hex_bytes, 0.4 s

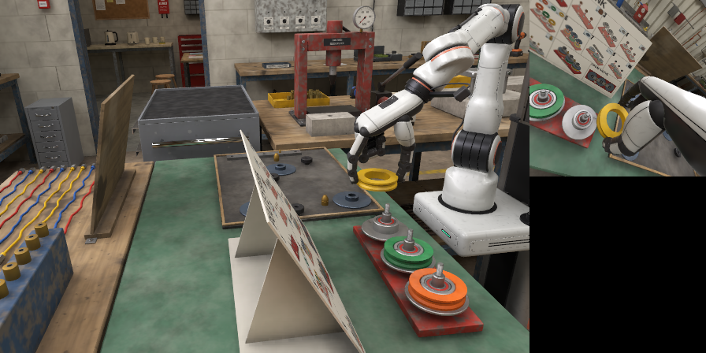R 250 358 881, 0 100 2, -100 0 -4, 55, tips 21 15 177, 21 120 178, 9 63 89, -14 60 80, -31 59 72. Base. Camera 501, -1 37 93, 100 3 0

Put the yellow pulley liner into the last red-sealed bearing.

A8E7A48478017F975CB4C800800800800800800800800800800800800800800800800800800
